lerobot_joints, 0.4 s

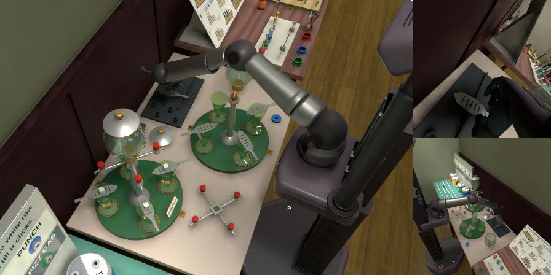R joints 17 79 24 49 108 -61 -71, 713 -184 49, 0 1 -100, 16 -99 -1, 25, tips 16 19 107, 16 75 108, 6 43 74, -10 41 66, -22 39 59. Torso joints 711. Base. Camera 70 818 1335, 25 -53 -81, -89 -45 2
{"j1.pos": 17.1, "j2.pos": 79.2, "j3.pos": 24.5, "j4.pos": 49.3, "j5.pos": 108.0, "j6.pos": -61.3, "j7.pos": -71.0, "grip.pos": 26, "thumb_x.pos": 16.0, "thumb_y.pos": 18.7, "thumb_z.pos": 106.5, "index_x.pos": 16.3, "index_y.pos": 74.7, "index_z.pos": 107.7, "middle_x.pos": 6.3, "middle_y.pos": 43.3, "middle_z.pos": 73.7, "ring_x.pos": -9.8, "ring_y.pos": 40.7, "ring_z.pos": 66.2, "little_x.pos": -21.6, "little_y.pos": 39.1, "little_z.pos": 59.2, "t1.pos": 711.3, "forward.pos": 0.0, "left.pos": 0.0, "turn_left.pos": 0.0}

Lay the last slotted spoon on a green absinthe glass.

{"j1.pos": 16.9, "j2.pos": 80.1, "j3.pos": 24.4, "j4.pos": 48.4, "j5.pos": 107.8, "j6.pos": -61.1, "j7.pos": -71.0, "grip.pos": 26, "thumb_x.pos": 16.4, "thumb_y.pos": 18.3, "thumb_z.pos": 106.4, "index_x.pos": 16.2, "index_y.pos": 74.8, "index_z.pos": 107.6, "middle_x.pos": 6.3, "middle_y.pos": 43.3, "middle_z.pos": 73.8, "ring_x.pos": -9.8, "ring_y.pos": 40.7, "ring_z.pos": 66.3, "little_x.pos": -21.4, "little_y.pos": 39.1, "little_z.pos": 59.3, "t1.pos": 711.3, "forward.pos": 0.1, "left.pos": 0.0, "turn_left.pos": 0.0}
